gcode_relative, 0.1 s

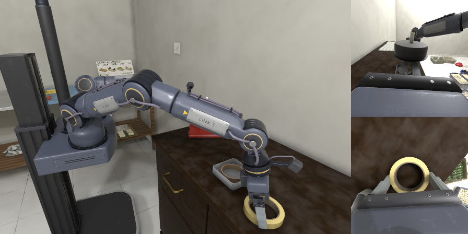R 535 -681 18, 18 -18 -97, -68 -73 1, 101. L 516 -363 180, 10 -100 -1, -100 -10 0, 7. Base. Camera 171 -972 457, 31 87 -38, 94 -34 0

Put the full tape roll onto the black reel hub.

T1 G91 G1 X0.1 Y1.7 Z10.1 A0.0 B0.0 C0.0 S91.0
T2 G91 G1 X0.0 Y0.0 Z0.0 A0.0 B0.0 C0.0 S0.4
